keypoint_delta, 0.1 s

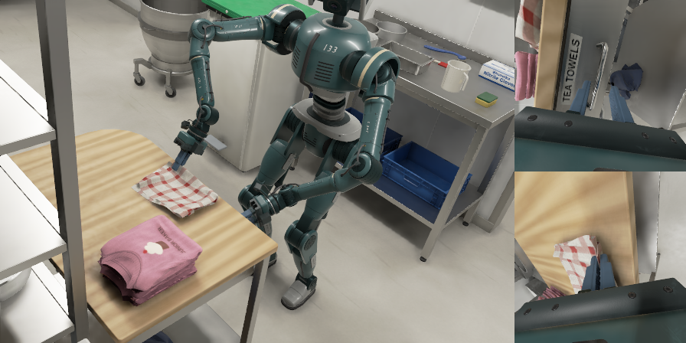R -125 1066 1461, -41 82 -39, 60 57 56, 3. L 96 1178 1325, -82 37 -43, 28 92 28, 33. Base. Camera 1892, 8 58 81, 99 -14 0

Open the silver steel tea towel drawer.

R500500500503503503497498497 L489505494499497499501505501 B500500500
